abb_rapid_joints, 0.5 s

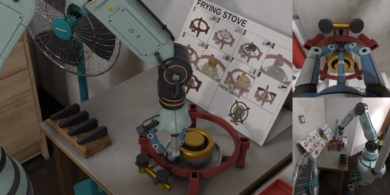R joints 21 22 111 4 42 -100, 408 -162 107, -2 1 -100, 25 97 0, 19, tips 0 -18 146, 15 9 147, -15 8 146. Torso joints 287. Base. Camera 4 -892 909, 34 72 -61, 90 -43 -1
MoveAbsJ [21.2,21.5,111.2,3.9,41.7,-99.8], vmax, fine, tool0;
g_MoveTo 19.0;
Set_thumb [0.0,-17.8,146.1];
Set_index [15.0,8.9,146.6];
Set_middle [-15.0,8.5,146.3];
Set_torso [287.4];
Set_base [0.0,0.0,0.0];

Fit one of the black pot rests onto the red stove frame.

MoveAbsJ [18.1,10.4,125.4,5.2,28.1,-102.9], vmax, fine, tool0;
g_MoveTo 30.8;
Set_thumb [0.0,-23.7,146.1];
Set_index [19.9,11.9,146.6];
Set_middle [-20.7,11.3,146.2];
